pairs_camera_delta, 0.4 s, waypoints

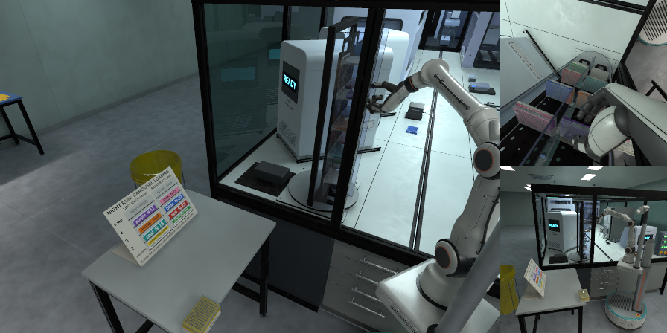R 531 -326 1330, -62 -37 69, 5 86 51, 36, tips 22 37 177, 33 95 178, 9 95 178, -14 57 91, -31 56 82. Base. Camera 1094, -1 -85 -53

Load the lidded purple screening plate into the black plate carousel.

position x=+2 y=-1 z=-3 grip=-1 thumb thumb_x=+0 thumb_y=+1 thumb_z=+0 index index_x=+0 index_y=+0 index_z=+0 middle middle_x=+0 middle_y=+0 middle_z=+0 ring ring_x=+0 ring_y=+0 ring_z=+2 little little_x=+1 little_y=+0 little_z=+2 | base forward=+0 left=+0 turn_left=+0.0
